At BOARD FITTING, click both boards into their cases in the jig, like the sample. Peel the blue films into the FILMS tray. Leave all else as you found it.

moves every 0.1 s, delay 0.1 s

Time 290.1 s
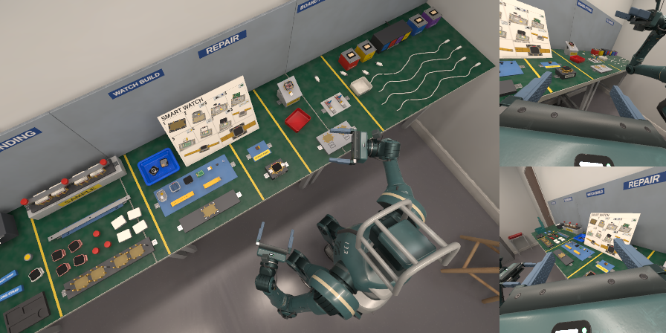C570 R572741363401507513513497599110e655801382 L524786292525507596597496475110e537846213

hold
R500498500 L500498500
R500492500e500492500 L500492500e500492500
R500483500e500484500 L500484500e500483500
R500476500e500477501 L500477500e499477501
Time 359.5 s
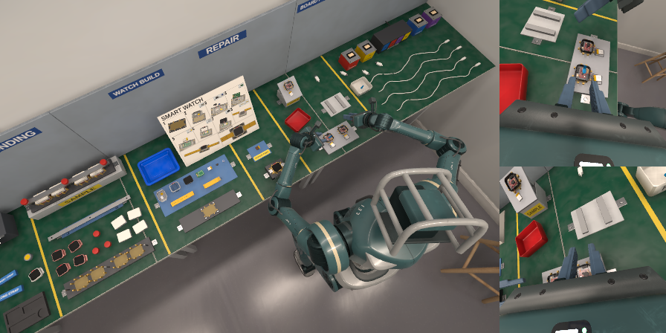C570 R614805429456571556588522541022e708773370 L583808402565566539551500414028e528804316

R470502456500496500500
R472507460499496500500
R479512469
R486514480
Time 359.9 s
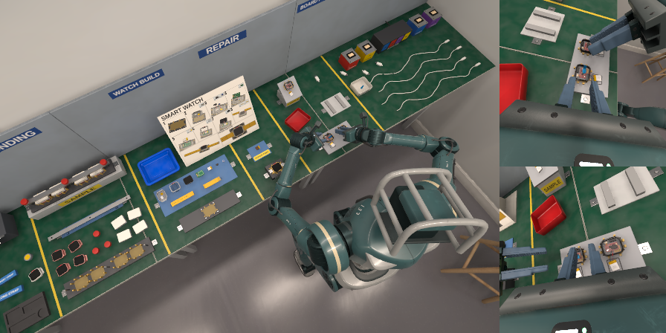C570 R602807410453571553586522546022e703776372 L583808402565566539551500414028e528804316

R493511490
R497504496
hold
hold
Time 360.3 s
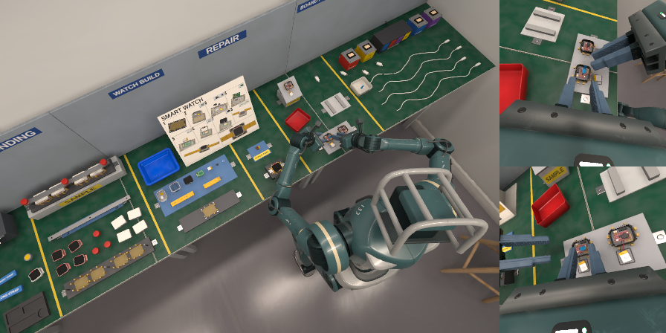C570 R600810406453571552586523546022e700780372 L583808402565566539551500414028e528804316

hold
R497505507500497500489 L509505504
R494510513500494500500 L518510509
R493512512 L522514511
R495510507500498500500 L519515510
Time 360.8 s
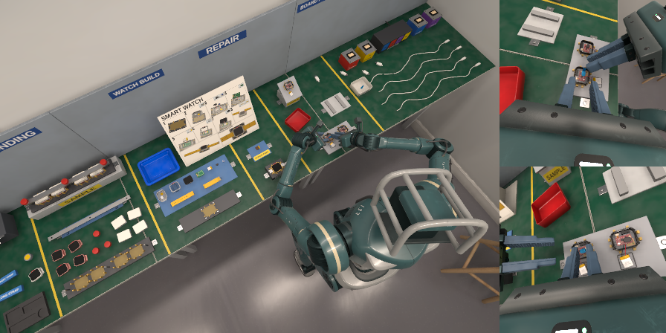C570 R599812409451571550584522550011e700780372 L586810404565566538551500414028e530804318

R497507502 L512515506
L505514502
R500500500 L500512500
L499509500
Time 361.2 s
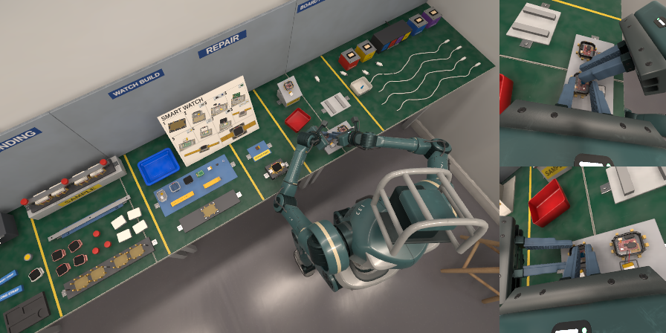C570 R597816410450571549583522551011e699781372 L592816407565566538551500414028e534805319

L500505500
hold
R500501501500500500489 L499505500
hold
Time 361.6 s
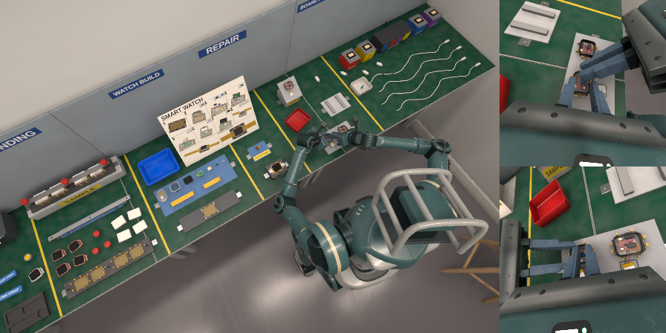C570 R597815410450571550583522552011e699781372 L592817407565565539551500414028e534806318

R500500500
hold
hold
hold
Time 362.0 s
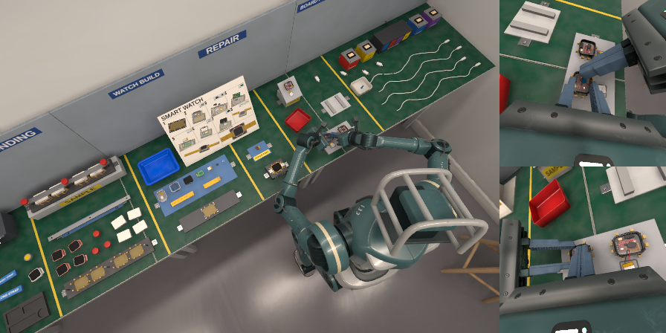C570 R597815410450571550583522552000e699781372 L592817407565565539551500414028e534806318

R500496501
R502491502
R505481505
R510476511500501500500e507484503
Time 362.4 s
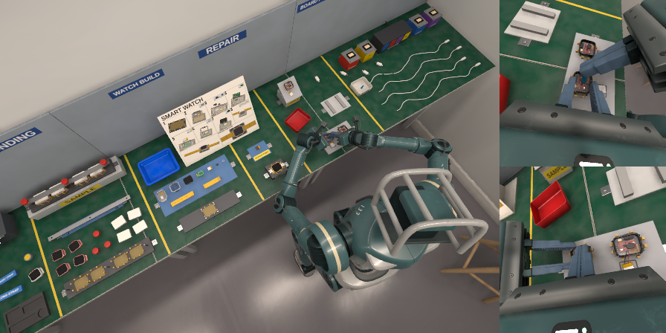C570 R597813411450571550583522552000e699780373 L592817407565565539551500414028e534806318

R519482524500503500500e511483500
R528492537500505500500 L499504500
R532499543500506500500 L499495500
R533500544500506500500 L497485499499500501540e499497504
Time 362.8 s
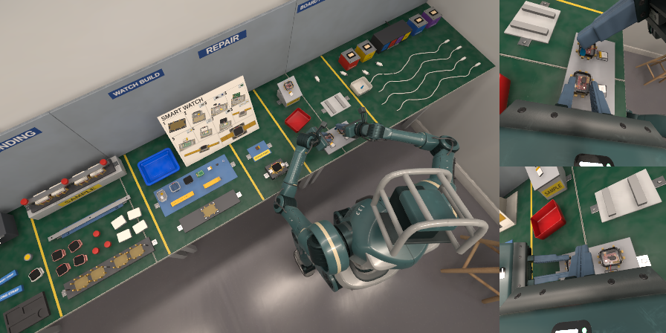C570 R605806420452571552585522548000e703774373 L592817407565565539551500414028e534806318

R532499544500505500500 L487476493500500500540
R533499544500505500500 L475474484500500500540
R532499543500506500500 L465477478499500501500
R532500544500506500500 L461481474499500502500
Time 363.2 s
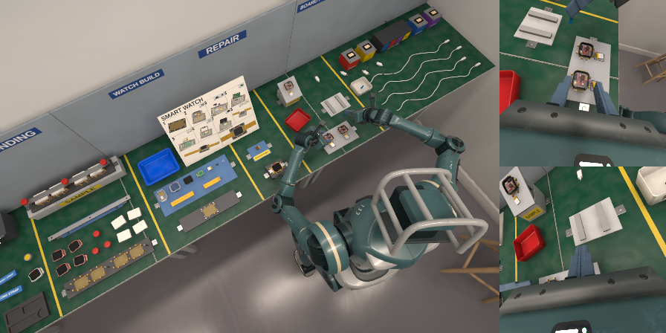C570 R618806439456571555588523542000e707772371 L587809403565566539551500414048e530805318

R533500544501506500500e498494503 L458483473499500502500e472498481
R532499543501506500500 L460485474e475498481
R533499543500506500500 L466491478499501501500e480499483
R532500543500506500500 L475497483
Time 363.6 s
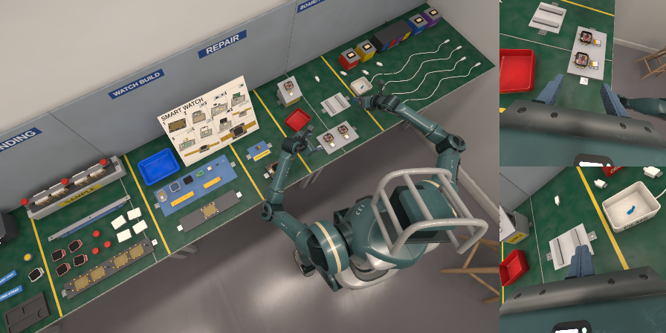C570 R631806458461571559591522534000e706770373 L570801392563567538552500414070e519804310

R532500543500506500500 L486500491
R529502540500505500500
R525504533
R518507523
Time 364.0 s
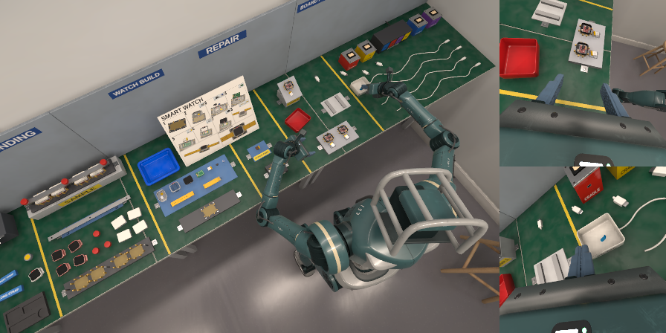C570 R644806476465571561594523527000e699769376 L564800387563568537551500414070e515804306

R509505512
R503502504
R500500501
hold
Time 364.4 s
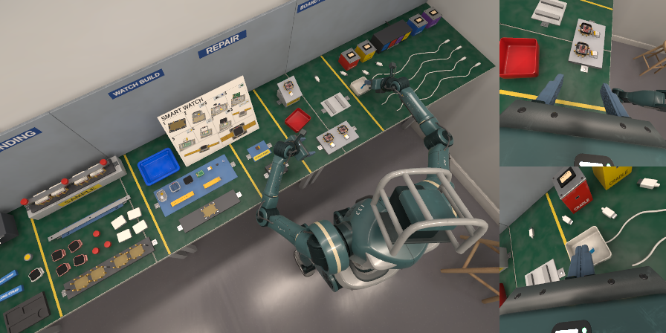C570 R648808482466571561594523526000e695769378 L564800387563568537551500414070e515804306

hold
hold
R494505503
R488511506
R487516507
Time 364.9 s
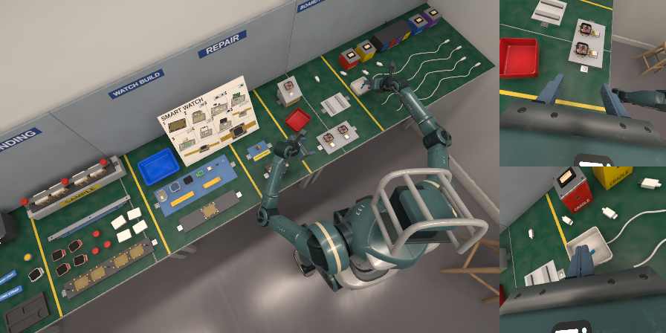C570 R647809483466571562594523526000e694770379 L564800387563568537551500414070e515804306

R492518505
R497517502
R499514500501500500514
R500509500
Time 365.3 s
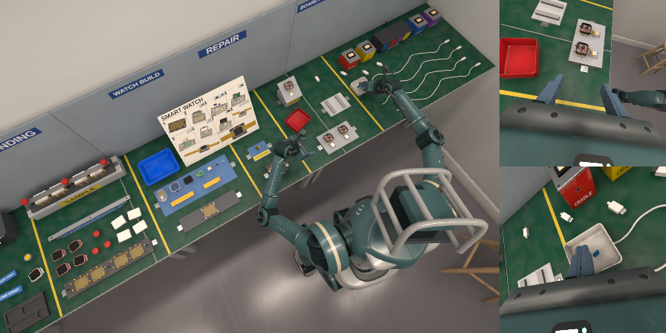C570 R644816485466571562594523526000e688772380 L564800387563568537551500414070e515804306

hold
hold
hold
hold
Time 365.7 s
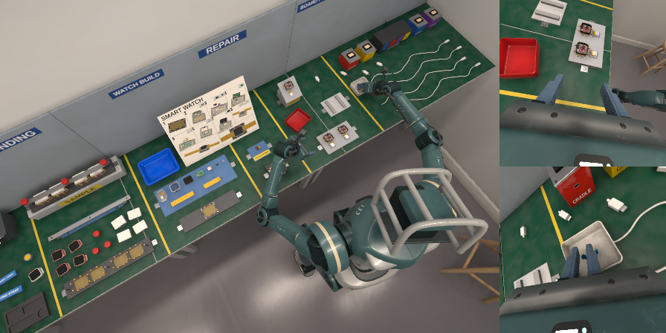C570 R644818484466571562594523526014e688773380 L564800387563568537551500414070e515804306

hold
R501490498
R502479495499500500500
R504471492
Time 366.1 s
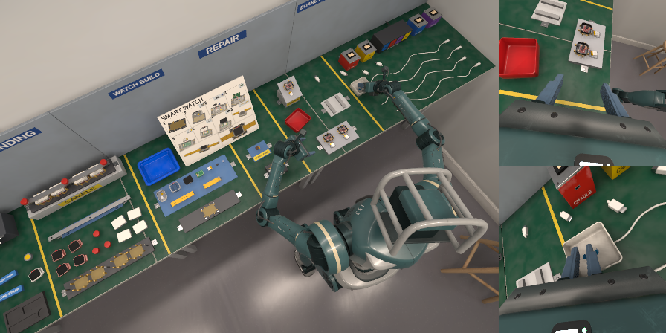C570 R644815484466571562594523526014e688773380 L564800387563568537551500414070e515804306

R506469489499500500540
R510467482499500500540
R513466476500500500540
R514467473500500500540
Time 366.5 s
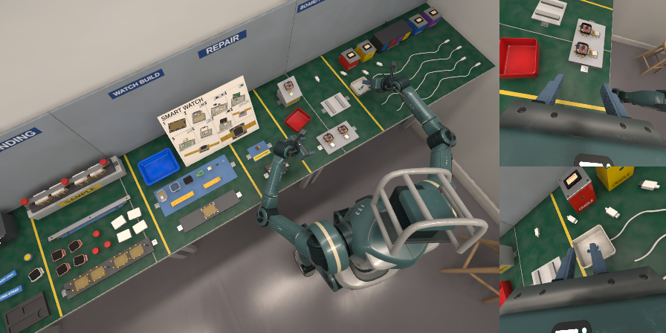C570 R647802478466571561594523526032e697768378 L564800387563568537551500414070e515804306

R513468473500500500534
R511474478
R508481484
R504491492
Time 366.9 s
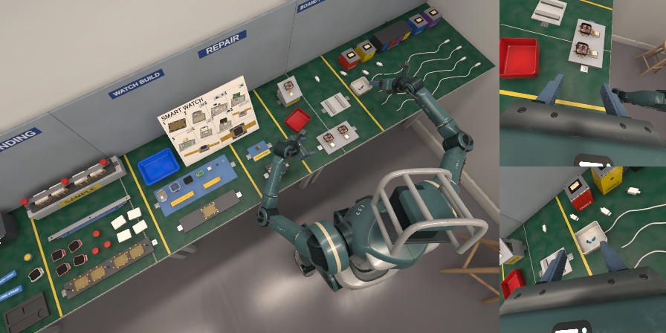C570 R653790468466571562594522525068e709764372 L564800387563568537551500414070e515804306

hold
hold
hold
hold
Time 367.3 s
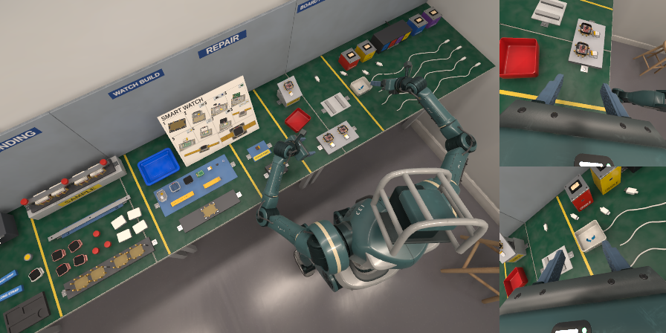C570 R653788467466571562594523526070e711763371 L564800387563568537551500414070e515804306

hold
hold
hold
hold
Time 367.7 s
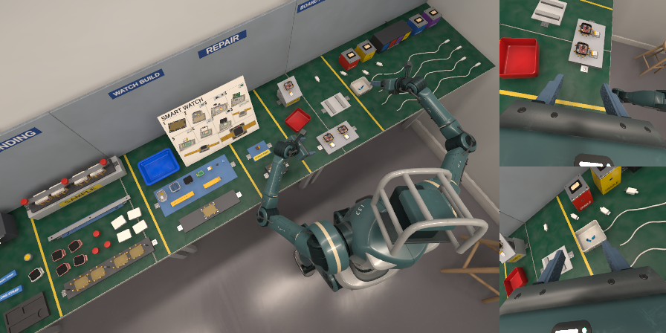C570 R653788467466571561594523526070e711763371 L564800387563568537551500414070e515804306

hold
hold
hold
hold
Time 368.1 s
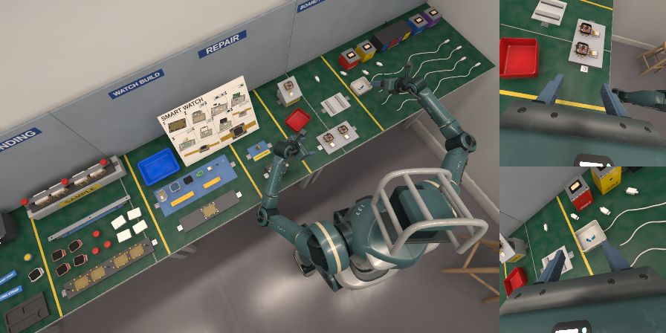C570 R653788467466571561594523526070e711763371 L564800387563568537551500414070e515804306

done
